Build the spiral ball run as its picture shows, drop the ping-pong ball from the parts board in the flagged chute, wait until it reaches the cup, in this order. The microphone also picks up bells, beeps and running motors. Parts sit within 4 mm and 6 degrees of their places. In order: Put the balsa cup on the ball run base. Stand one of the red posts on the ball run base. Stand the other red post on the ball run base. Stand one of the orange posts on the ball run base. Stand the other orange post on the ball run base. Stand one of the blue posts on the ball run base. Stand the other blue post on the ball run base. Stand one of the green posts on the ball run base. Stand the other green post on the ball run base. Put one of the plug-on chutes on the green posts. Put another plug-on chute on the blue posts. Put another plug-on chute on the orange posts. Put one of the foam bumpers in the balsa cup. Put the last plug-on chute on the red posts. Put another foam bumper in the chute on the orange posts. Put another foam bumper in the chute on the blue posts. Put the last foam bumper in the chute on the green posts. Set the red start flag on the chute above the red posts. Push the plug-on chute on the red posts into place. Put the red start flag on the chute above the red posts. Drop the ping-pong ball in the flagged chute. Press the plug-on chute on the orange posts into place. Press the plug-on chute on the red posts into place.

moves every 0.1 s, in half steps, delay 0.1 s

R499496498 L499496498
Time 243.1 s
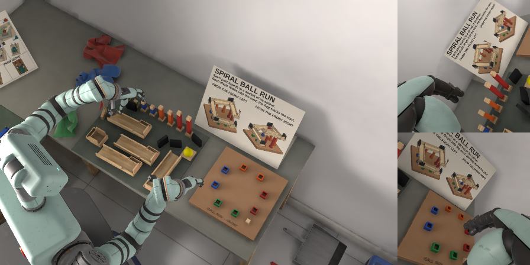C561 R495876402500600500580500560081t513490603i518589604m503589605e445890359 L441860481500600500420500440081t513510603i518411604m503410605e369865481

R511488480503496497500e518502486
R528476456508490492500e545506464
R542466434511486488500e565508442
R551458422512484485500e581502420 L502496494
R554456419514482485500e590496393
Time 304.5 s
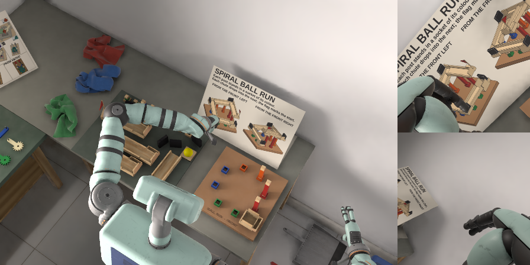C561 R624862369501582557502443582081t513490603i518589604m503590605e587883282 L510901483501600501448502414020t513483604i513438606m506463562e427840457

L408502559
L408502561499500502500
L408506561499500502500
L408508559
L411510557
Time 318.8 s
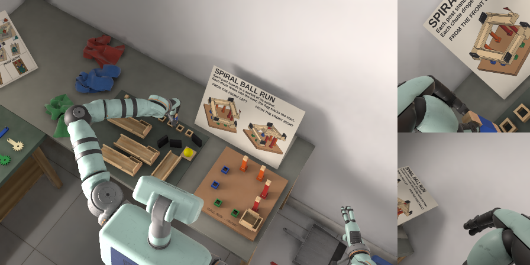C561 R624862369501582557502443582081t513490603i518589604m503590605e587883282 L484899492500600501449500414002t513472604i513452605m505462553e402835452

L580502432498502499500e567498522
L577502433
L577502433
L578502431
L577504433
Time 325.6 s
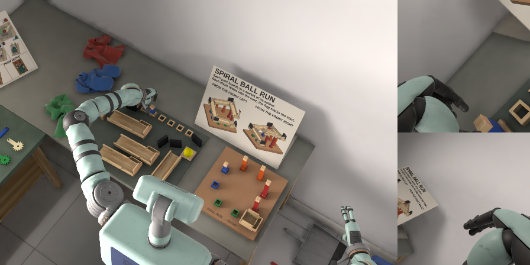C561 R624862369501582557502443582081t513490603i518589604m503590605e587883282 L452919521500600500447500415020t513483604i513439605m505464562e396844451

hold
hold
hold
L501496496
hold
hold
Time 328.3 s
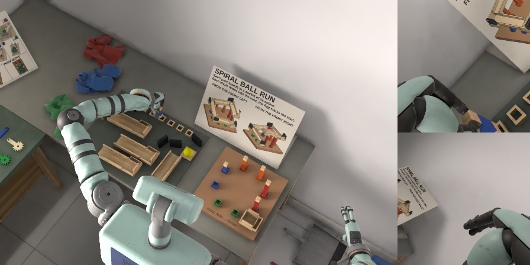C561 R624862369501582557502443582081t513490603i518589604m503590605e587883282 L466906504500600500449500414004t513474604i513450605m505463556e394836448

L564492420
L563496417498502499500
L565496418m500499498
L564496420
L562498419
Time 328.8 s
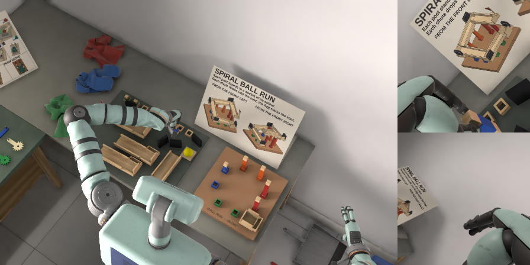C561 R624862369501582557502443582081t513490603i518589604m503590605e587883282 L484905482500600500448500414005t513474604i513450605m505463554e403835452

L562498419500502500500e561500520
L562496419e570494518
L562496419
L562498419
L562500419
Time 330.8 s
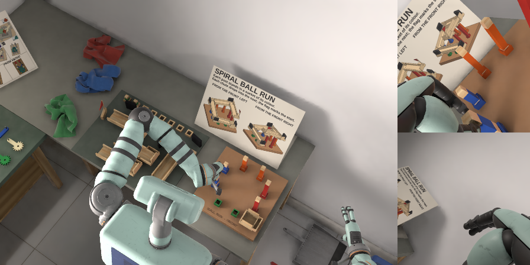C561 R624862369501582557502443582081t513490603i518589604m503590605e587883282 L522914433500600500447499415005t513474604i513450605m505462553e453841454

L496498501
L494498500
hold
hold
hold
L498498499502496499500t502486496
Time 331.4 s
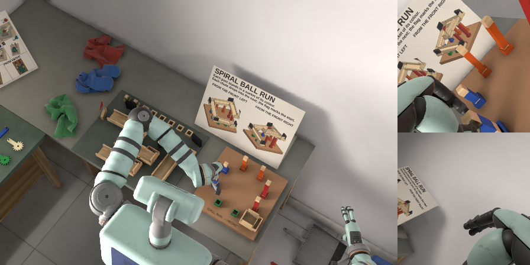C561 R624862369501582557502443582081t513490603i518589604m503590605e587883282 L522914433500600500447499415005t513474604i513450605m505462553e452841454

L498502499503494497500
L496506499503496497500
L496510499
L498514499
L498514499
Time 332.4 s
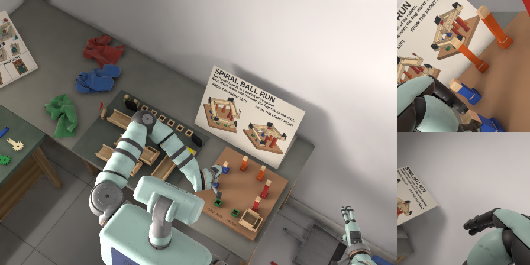C561 R624862369501582557502443582081t513490603i518589604m503590605e587883282 L522920433500600502450502414005t513474604i513450605m505462553e455846453

L498496499t502489497i502510497
Lt500496499i500503499
L498494499t500501500i500499500
Li500499500
L498494499t500502500i500499500
L496488501t500502500i500498500
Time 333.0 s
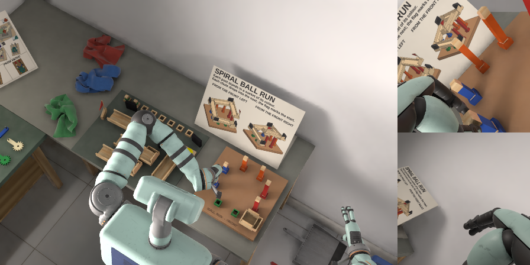C561 R624862369501582557502443582081t513490603i518589604m503590605e587883282 L522920433500600502450502414008t513475605i513448606m505462553e455845453

L490464508500496500500t500506500i500494500m500500501
L481442518500490500500t500508500i500490500m500501504
L458450541500480500500t500506500i500492500m500501503
L438470564500472500500m500501506
L427488574500466500500m500500505
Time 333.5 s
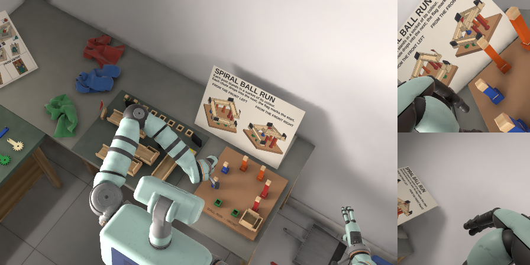C561 R624862369501582557502443582081t513490603i518589604m503590605e587883282 L513910443500600502462502407019t513483605i513439606m505464557e445837455

L425498575500464500500m500500505
L426502576499466502500
L426504576499466502500m500500502e442494501
L426506576500464500500e447496498
L428508576500464500500e451500498
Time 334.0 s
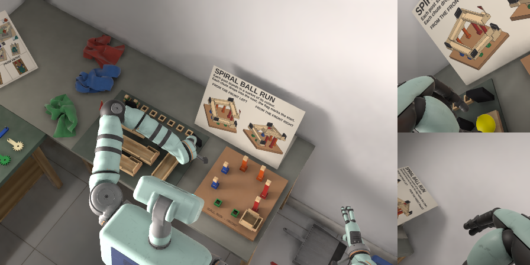C561 R624862369501582557502443582081t513490603i518589604m503590605e587883282 L494911464500600501495501400020t513483605i513439606m505464562e426835457

L426510576502466501500
L427508574502466501500
L427508574500464500500
L426508576500464500500
L426508576500466500500
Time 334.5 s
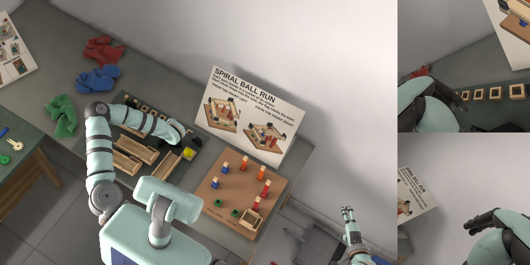C561 R624862369501582557502443582081t513490603i518589604m503590605e587883282 L474914486500600500529500404020t513483605i513439606m505464562e414836455

L427508574500466500500
L427508574502466501500
L429508574502466501500
L429510574502466501500
L429510574502466501500e509516504
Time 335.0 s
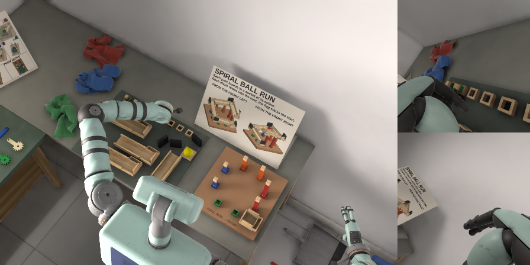C561 R624862369501582557502443582081t513490603i518589604m503590605e587883282 L454917508499600499559500419020t513483605i513439606m505464562e410840455

L429510574500466500500e519518507
L429512574502466501500
L432518571502468501500
L437524566502470501500
L451532551502476501500
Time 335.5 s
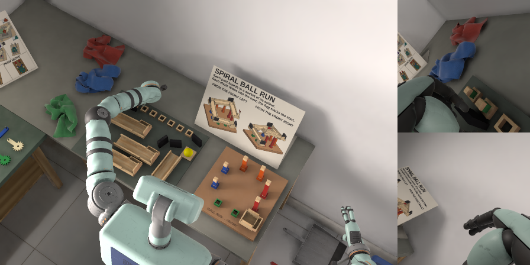C561 R624862369501582557502443582081t513490603i518589604m503590605e587883282 L435923529500600499581499442020t513483605i513439606m505464562e417849457

L466536535502484501500
L483522516
L497506503502498501500
hold
hold
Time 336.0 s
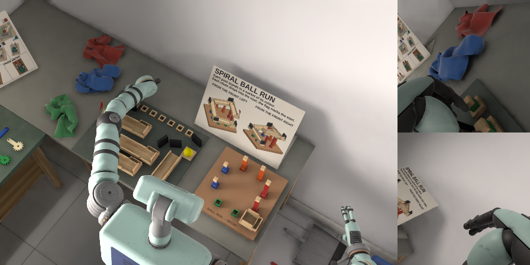C561 R624862369501582557502443582081t513490603i518589604m503590605e587883282 L431928534500600499586500449020t513483605i513439606m505464562e423856457

hold
hold
L501498496
L503496495
hold
hold
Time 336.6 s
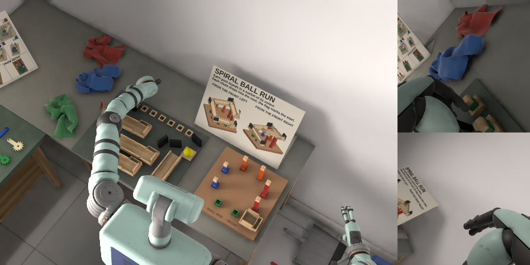C561 R624862369501582557502443582081t513490603i518589604m503590605e587883282 L432928533500600499586500448020t513483605i513439606m505464562e423856457

L499498498
hold
L499502498t500495500i500506500
L499510498502500499500
L497516497t500495500i500506500
L497518497t500495500i500506500
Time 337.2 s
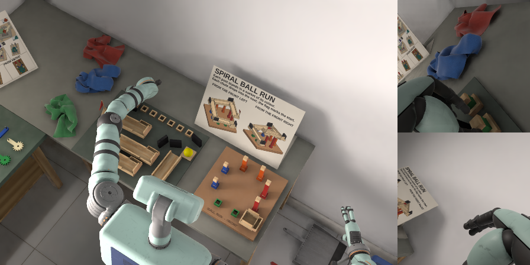C561 R624862369501582557502443582081t513490603i518589604m503590605e587883282 L431931533500600500586500449013t513479605i513444606m506464562e423858457

L499516498500502500500t500496500i500506500
L499510498t499496500i500506500
L499506498t499496500i500507500
Lt499500500i500504500
Lt501495499i501506498m500500499
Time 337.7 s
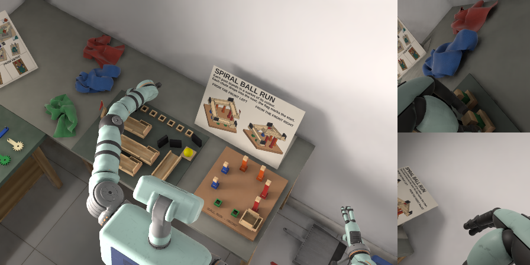C561 R624862369501582557502443582081t513490603i518589604m503590605e587883282 L431934533500600500585500448006t512476605i513450607m506464562e424860457

Lt502489496i502510495m500500497
Lt502485495i502513494
Lm500500497
L499480496t501486496i502514496m500500497
L502446494i502514495
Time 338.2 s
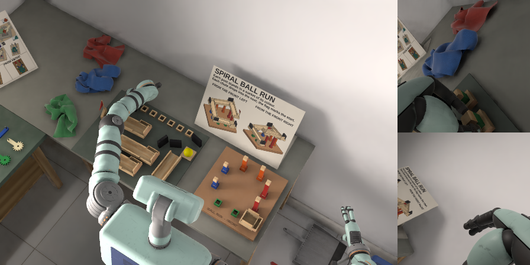C561 R624862369501582557502443582081t513490603i518589604m503590605e587883282 L431933533500600500585500448005t513474604i513451605m506463559e423859457

L511422482500506500500m500500497
L529418460500514500500e456424495
L544428441498522499500
L554446427498526499500m500500498
L562464419498530499500
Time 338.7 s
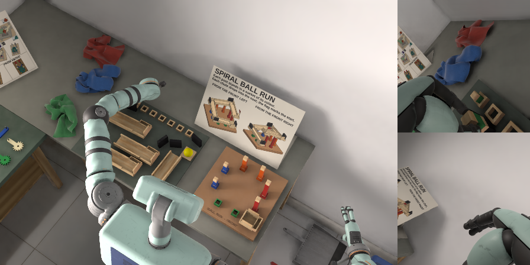C561 R624862369501582557502443582081t513490603i518589604m503590605e587883282 L441914521500600501576501435005t513475604i513451606m506463556e411841455

L565478416498532499500
L566488414498532499500t502486496m500499498
L568492414498532499500
L568494414498534501500
L568496412498534501500e520486503
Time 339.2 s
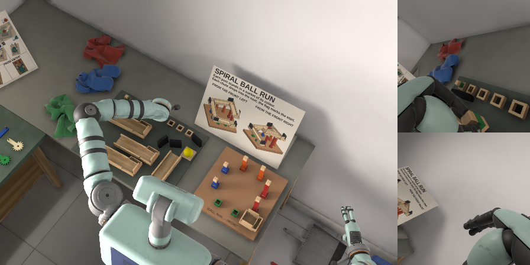C561 R624862369501582557502443582081t513490603i518589604m503590605e587883282 L459910498500600501552501415005t513475604i513452605m506462553e408835454

L566498412496532499500
L568496412496532499500
L568496412498534499500
L568496414498534499500
L568496414498532499500
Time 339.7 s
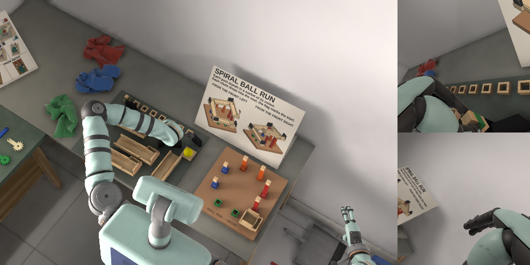C561 R624862369501582557502443582081t513490603i518589604m503590605e587883282 L478910474500600500523500403005t513475604i513452605m506462553e416833455

L568496414498532499500
L566496414498534499500
L566496414500534500500
L566496414500532500500
L566496414498532499500
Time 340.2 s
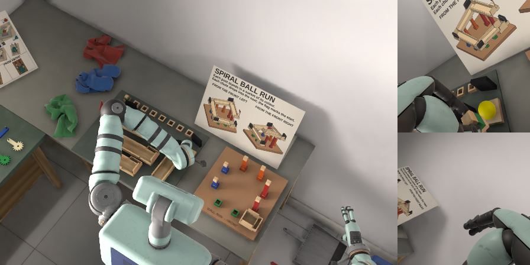C561 R624862369501582557502443582081t513490603i518589604m503590605e587883282 L497909450499600501492501400005t513475604i513452605m506462553e435834456

L565496416499532498500
L565498416499532498500
L565502416498534499500
L565508416500534500500
L562520421501530498500
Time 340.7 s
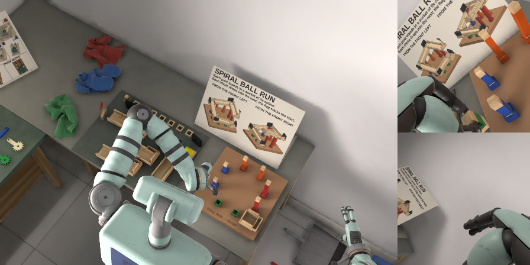C561 R624862369501582557502443582081t513490603i518589604m503590605e587883282 L516911426499600501461500408005t513475604i513452605m506462553e457836451

L556534430499526498500
L541544447498522499500
L518550472498512499500
L504542491499504498500
L498520499
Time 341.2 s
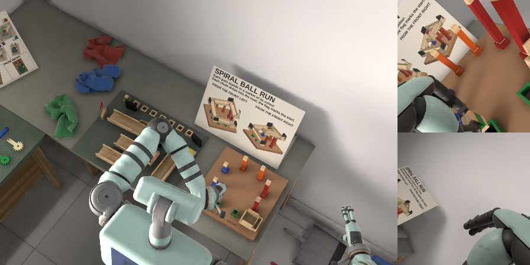C561 R624862369501582557502443582081t513490603i518589604m503590605e587883282 L525922414499600500447500415005t513475604i513452605m506462553e469848446

hold
L498498499
hold
L496498499
L494498500504500499500
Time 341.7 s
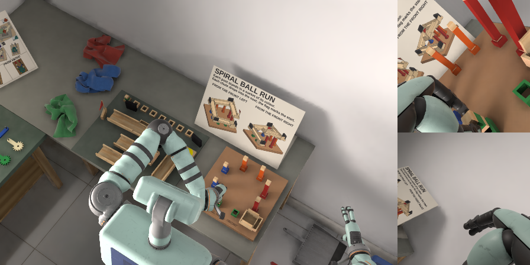C561 R624862369501582557502443582081t513490603i518589604m503590605e587883282 L525923414500600500447500415005t513475604i513452605m506462553e469849446

L492500500
L494502498
L498504499
L498508499
L496512499
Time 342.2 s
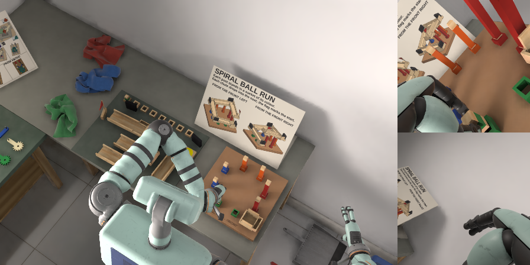C561 R624862369501582557502443582081t513490603i518589604m503590605e587883282 L525925414500600502447502415005t513475604i513452605m506462553e469850446

L496512499
L498512499
L499512498
L499510498500500500500
hold
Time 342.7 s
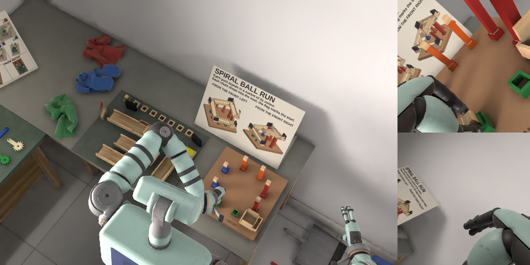C561 R624862369501582557502443582081t513490603i518589604m503590605e587883282 L524929414500600502447501415005t513475604i513452605m506462553e470853445

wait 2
Lt501492498i501507498
L498496499t500499500i500501500
L498494499t500501500i500499500
Lt500502500i500499500
L496494499t500502500i500498500
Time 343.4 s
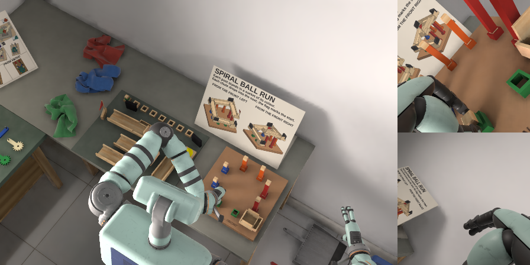C561 R624862369501582557502443582081t513490603i518589604m503590605e587883282 L525929414500600502447501415008t513476605i513450606m506462553e470853445

L496488499t500502500i499498500
L496460501t500507499i499490499m500500502
L490434508t500507500i500490500m500500504e487444511
L472428530t500504500m500501504
L453436552i500496500m500501506
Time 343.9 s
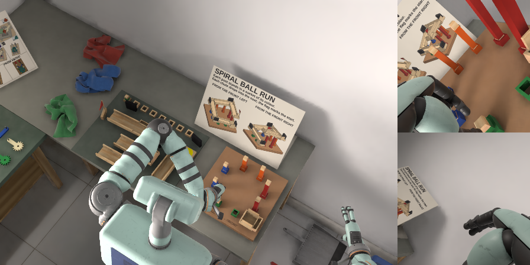C561 R624863369501582557502443582081t513490603i518589604m503590605e587883282 L523919416500600502447501415019t513483604i513441606m506462556e465843448

L441454569m500501506
L433472575499498502500
L432486577
L432494577
L432498579500500500500
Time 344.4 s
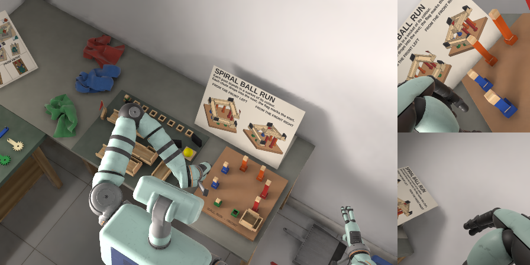C561 R624862369501582557502443582081t513490603i518589604m503590605e587883282 L507911436500600501448501415019t513483605i513438605m506464562e435838457

L432502579
L430504579
L430502579
L432502577e415492478
L432504577500498500500e430488475
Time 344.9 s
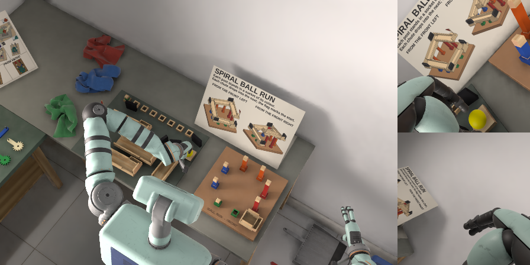C561 R624862369501582557502443582081t513490603i518589604m503590605e587883282 L488912458500600501447501415019t513483605i512438605m506464562e407837454

L432504579
L432502579
L432502577
L432504577500500500500
L432504577
